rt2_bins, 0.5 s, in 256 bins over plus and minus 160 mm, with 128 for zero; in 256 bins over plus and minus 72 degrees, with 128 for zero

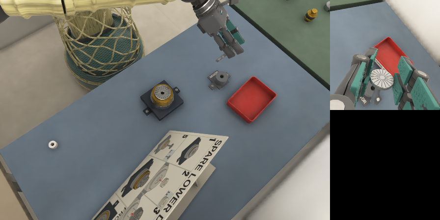R 827 197 170, 67 38 -64, 64 -73 23, 36. Camera 1093 -262 776, -30 24 -92, 55 84 4

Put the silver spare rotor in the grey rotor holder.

0 139 114 129 163 111 113 207
